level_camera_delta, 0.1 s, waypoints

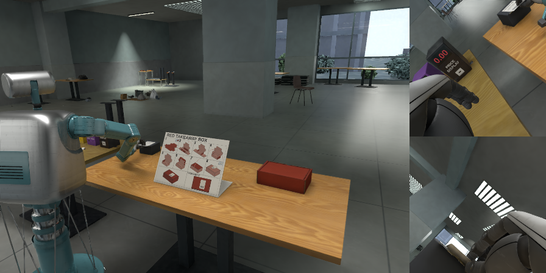R -476 620 1864, 41 47 78, 21 -88 42, 0, tips 15 42 123, 21 53 125, 4 54 126. L -977 535 1682, 0 100 0, -45 0 -89, 96, tips 15 9 124, 21 -102 126, 4 -103 125. Base. Camera 1451, -1 29 96, 100 3 0

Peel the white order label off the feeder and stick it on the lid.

R500503499499500500500t502519492i499487494m501489495 L501500500500500500500t500500500i500499500m500500501 B500500500
